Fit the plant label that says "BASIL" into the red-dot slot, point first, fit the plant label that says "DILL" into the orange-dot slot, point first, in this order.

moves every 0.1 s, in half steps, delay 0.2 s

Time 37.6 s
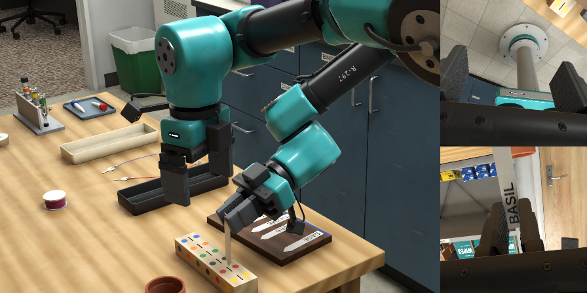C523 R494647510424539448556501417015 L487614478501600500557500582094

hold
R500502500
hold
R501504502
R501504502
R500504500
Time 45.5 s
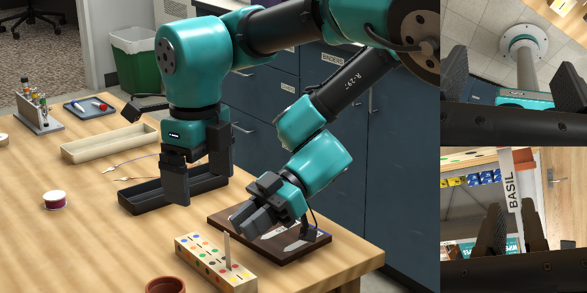C523 R500653514424539449556500417021 L487614478501600500557500582094

R509500542541472520500
R508504546546470524500
R506504547545470525500
R505506549545468525500
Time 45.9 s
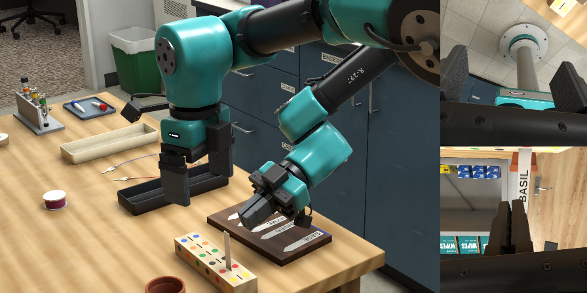C523 R502652523427542446567528431002 L487614478501600500557500582094

R503504547545468525500
R505504546545468525500
R505504546545466525500
R504506544545466525500
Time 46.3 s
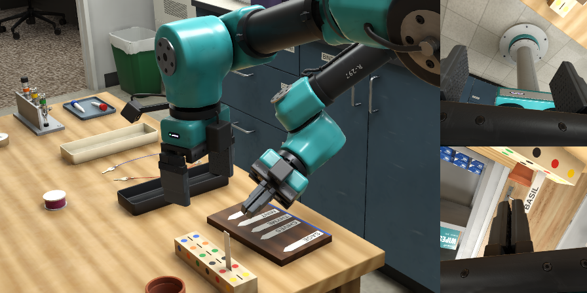C523 R503653533431547444571560463002 L487614478501600500557500582094

R504506544544466523500
R504506544545466522500
R504504541544466523500
R504506539544464523500
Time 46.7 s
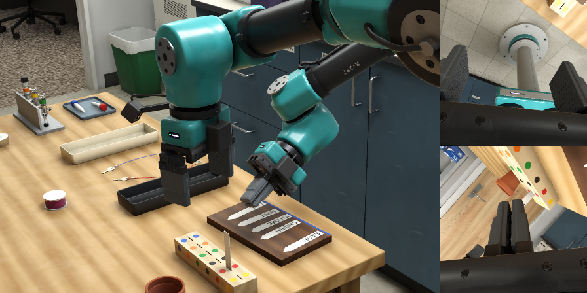C523 R504654543437553443562578504002 L487614478501600500557500582094

R505506540544462523500
R504506539542462522500
R506508537544462520500
R506508537542462519500
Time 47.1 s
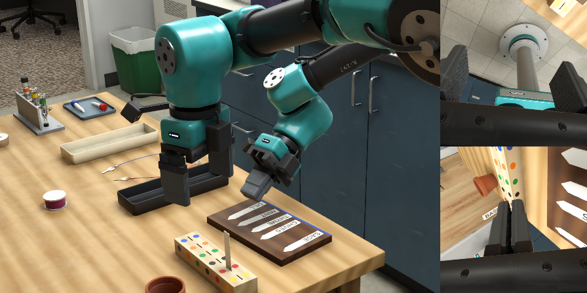C523 R505655552442560445540580546002 L487614478501600500557500582094

R507508536540462519500
R506510535540460519500
R507512533542458519500
R507512533541458517500
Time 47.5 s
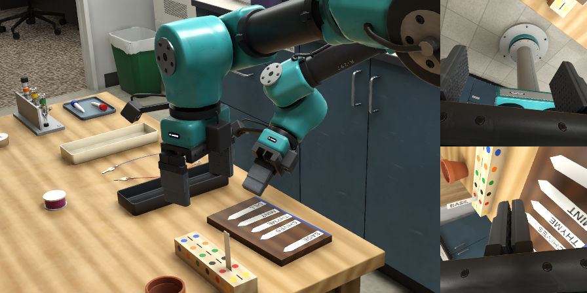C523 R507657560448569449510564576002 L487614478501600500557500582094

R507512533540458516500
R508514530539458514500
R509514529540456513500
R509516529540456513500
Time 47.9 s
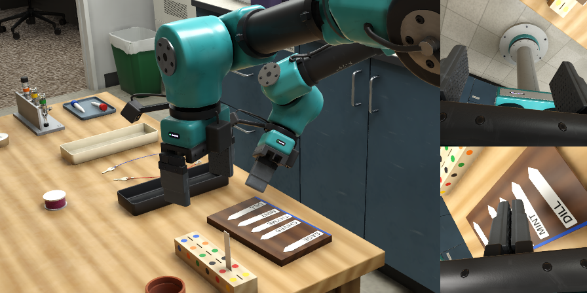C523 R508660567454577455475538589002 L487614478501600500557500582094

R506516526537456513500
R507514520532462510500
R505512515525472505500
R502510509515484503500
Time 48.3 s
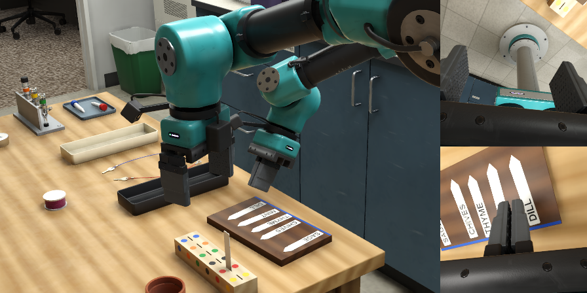C523 R510663573460584464444509582002 L487614478501600500557500582094

R501508504506494500500
R500504503
R500502500500500500500
R500500500
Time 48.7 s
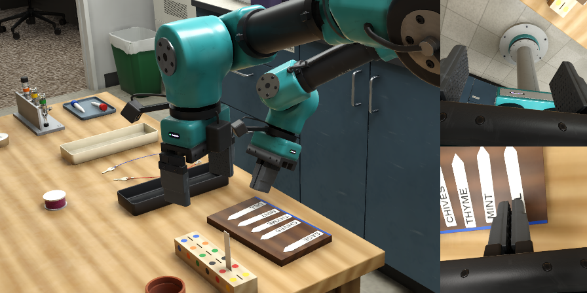C523 R510665575462587467435500576002 L487614478501600500557500582094

hold
R497500497
R484504487
R468510475500498500500
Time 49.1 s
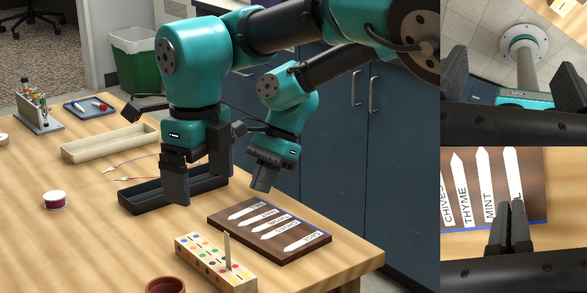C523 R510665575462586467435500576002 L487614478501600500557500582094

R452512462
R444512456
R448516458
R463516472
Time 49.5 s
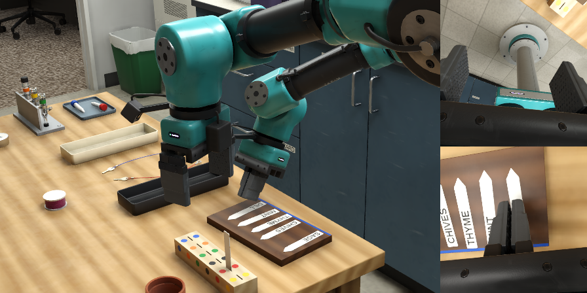C523 R501668567462587467434500575002 L487614478501600500557500582094

R477512483
R489510491
R497508497
R500506500
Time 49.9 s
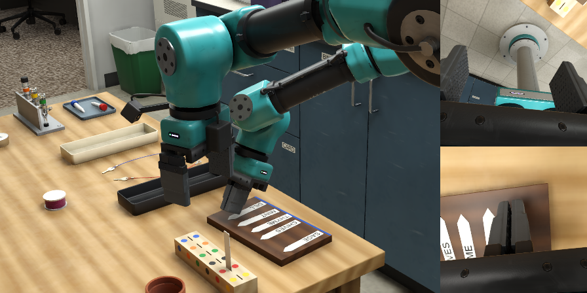C523 R495671563462587467434500576002 L487614478501600500557500582094

hold
hold
R500500500
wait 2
R503502503
R507504505
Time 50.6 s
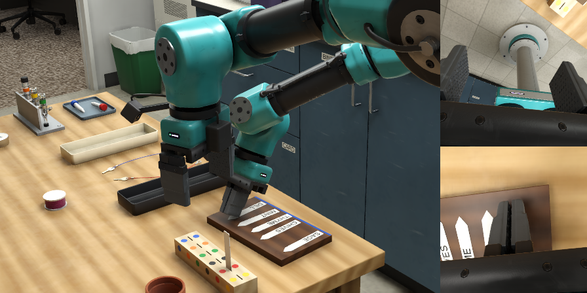C523 R495671563462586467434500576002 L487614478501600500557500582094

R511504509
R513504512
R515504514
R516504513
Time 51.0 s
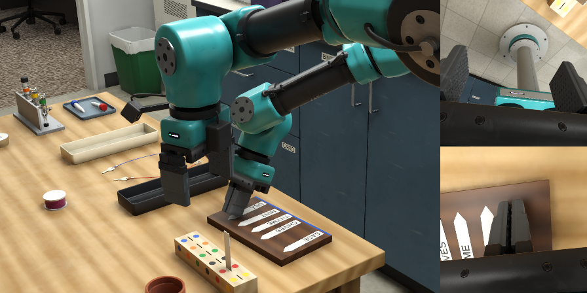C523 R497672564462586467434500576002 L487614478501600500557500582094

R516504513
R515504511
R515504514
R515502514
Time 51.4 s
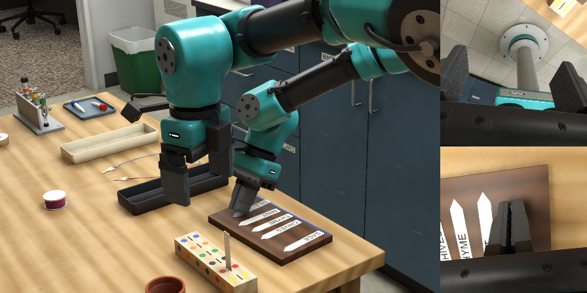C523 R500672567462586467434500576002 L487614478501600500557500582094

R516502513
R515502511
R515502514
R515502514
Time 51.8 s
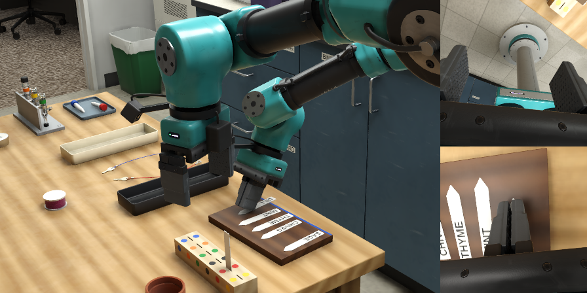C523 R504672570462586467435500576002 L487614478501600500557500582094

R516502513
R515502514
R515502514
R515502511
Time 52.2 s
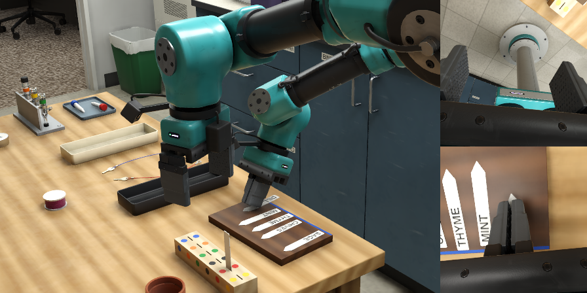C523 R507672573462586467435500576002 L487614478501600500557500582094

R515502511500498500500
R512502511
R508502509
R504502505
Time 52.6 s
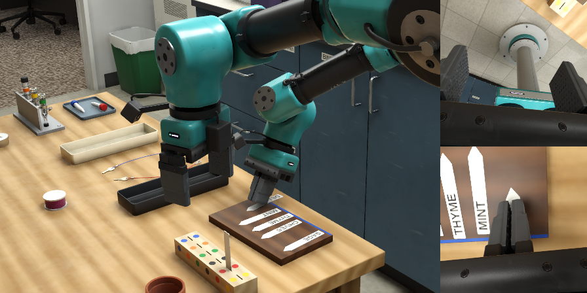C523 R510672576462586467434500575002 L487614478501600500557500582094

hold
hold
hold
R505496503502500499524
R511490509503500495500
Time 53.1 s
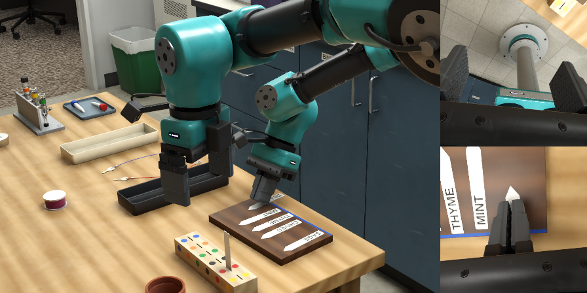C523 R510672576462586467434500575002 L487614478501600500557500582094

R522488523508500491500
R534492534512498487500
R540500537514498485500
R533510530512498487500
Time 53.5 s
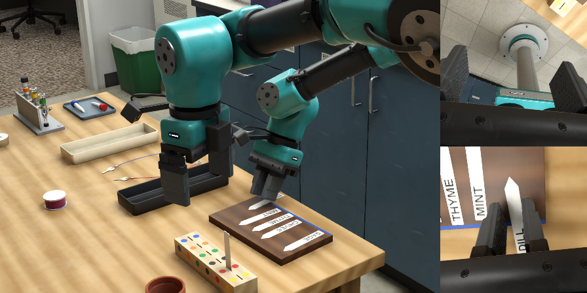C523 R514670580467590470434500575026 L487614478501600500557500582094

R520520517508498491500
R508526506
R501524502
R501512502
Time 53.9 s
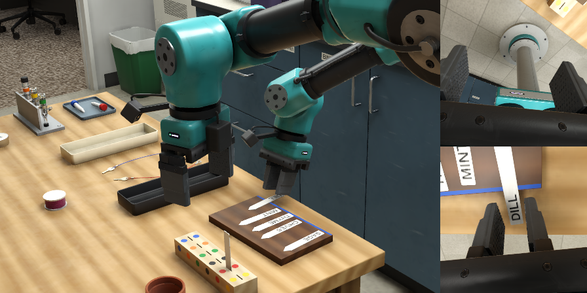C523 R520673585475594477432500574026 L487614478501600500557500582094

R500504500
hold
R500500500500500500486
hold
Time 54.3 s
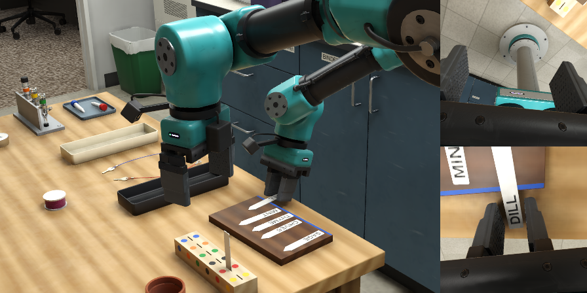C523 R520675585475594477432500574026 L487614478501600500557500582094

hold
hold
hold
R500500500500500500495
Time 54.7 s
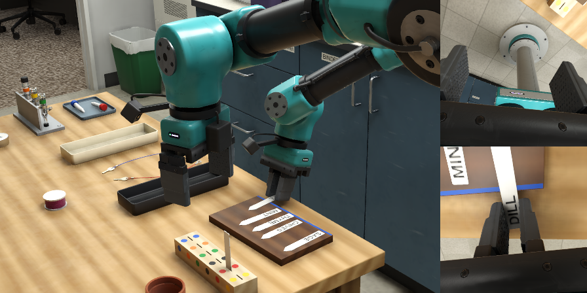C523 R520675585475594477432500574015 L487614478501600500557500582094

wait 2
R499478498
R499454496497504500500
R499434483489520499500
R498430470480536498500
R495434460473548496500
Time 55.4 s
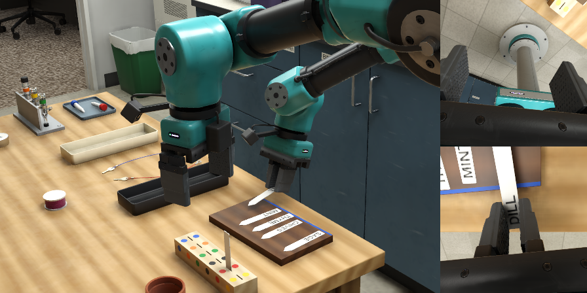C523 R520667584473593475437503578015 L487614478501600500557500582094

R494452456469552495500
R491462452466552495500
R488468452466550495500
R485474452467548492500
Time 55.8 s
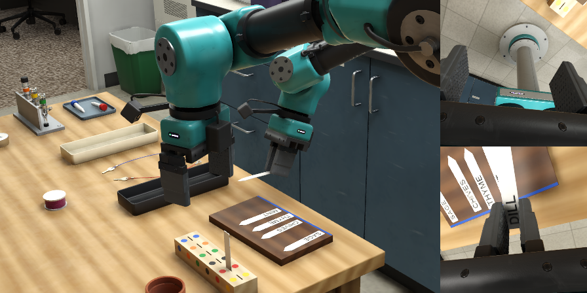C523 R519655574466588467471523593015 L487614478501600500557500582094

R484476451467548492500
R481480450464548491500
R478480450462548490500
R478482453464546489500
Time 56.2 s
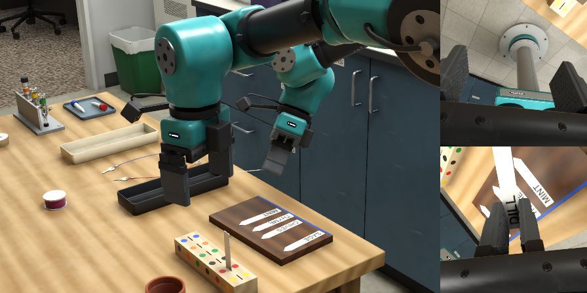C523 R515650563457581460508548588015 L487614478501600500557500582094

R477482454461544488500
R474482454461544488500
R471484457460544487500
R471484459459544485500
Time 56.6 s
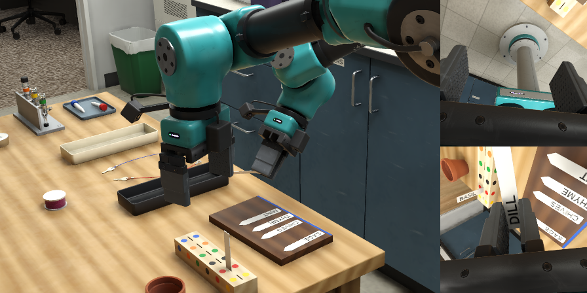C523 R510646553450573454540567563015 L487614478501600500557500582094

R470486462459542485500
R470486462459540485500
R469488466456540485500
R468490469456538485500
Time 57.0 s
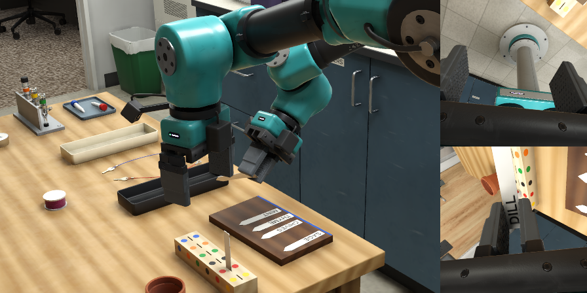C523 R504643544442565450563574523015 L487614478501600500557500582094

R467492470454538484500
R467494473454536484500
R466494476454536484500
R467496480454534484500
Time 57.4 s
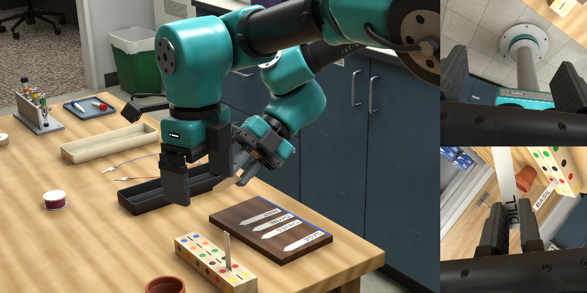C523 R496641538435555448573565479015 L487614478501600500557500582094

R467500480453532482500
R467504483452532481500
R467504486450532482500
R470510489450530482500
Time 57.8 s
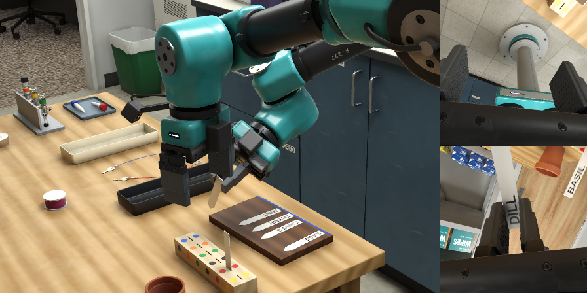C523 R489641534429547447570540441015 L487614478501600500557500582094

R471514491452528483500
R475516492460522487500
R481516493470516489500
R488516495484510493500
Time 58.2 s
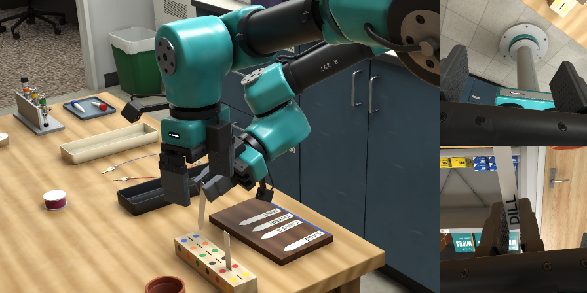C523 R483644531424538448559508420015 L487614478501600500557500582094

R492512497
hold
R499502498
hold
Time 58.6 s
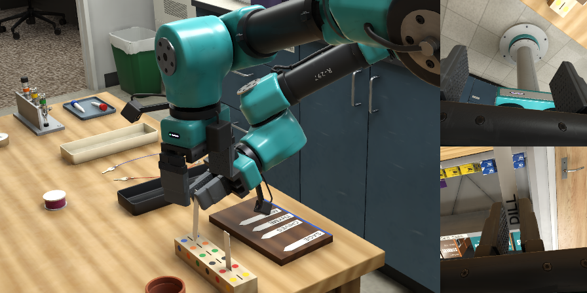C523 R481646530422536448555500417015 L487614478501600500557500582094

hold
R502504499503498495500
R500506500508498491500
R499504498509500489500
R499500498508500488500
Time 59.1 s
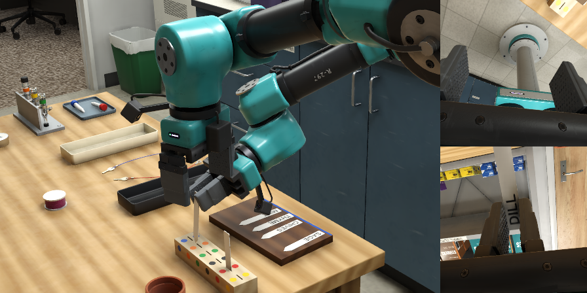C523 R481647530424540449556500417015 L487614478501600500557500582094

hold
R501500502503500497500
hold
hold
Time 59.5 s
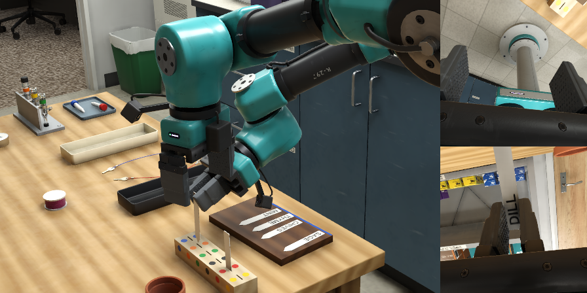C523 R481647530427547450556500417015 L487614478501600500557500582094

hold
R500500500
R501502502
hold
R500504500
hold
R500504500
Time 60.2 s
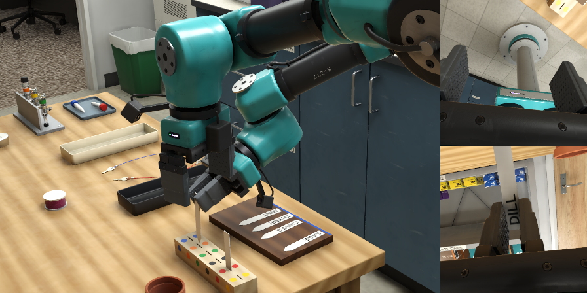C523 R481647530427547451556501417015 L487614478501600500557500582094

hold
hold
hold
hold
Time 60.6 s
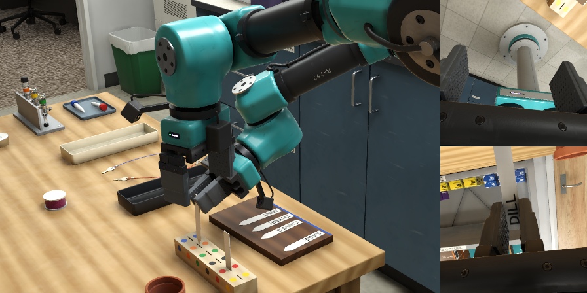C523 R481648530427547451556501417015 L487614478501600500557500582094

hold
R500502500
R500504500
R500506500
R500508500
R498508501
hold
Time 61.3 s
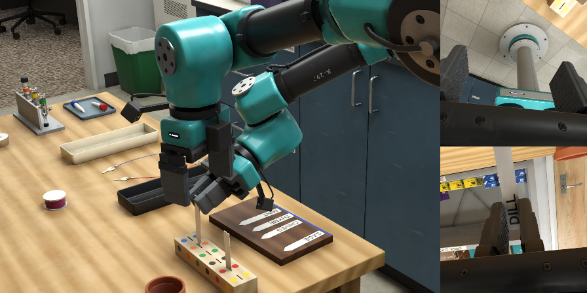C523 R481649530427547451556501417015 L487614478501600500557500582094

hold
hold
R502506499
R502512499
R500516500
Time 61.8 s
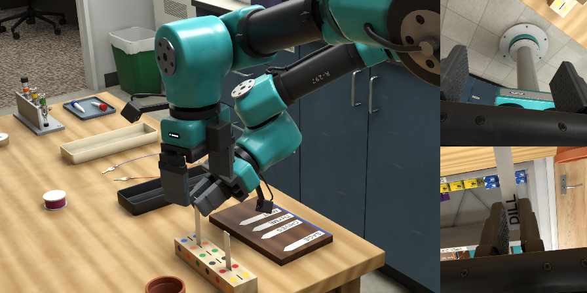C523 R481650531427547451556501417015 L487614478501600500557500582094

R500516500
R500516500
R500514500
R498512501
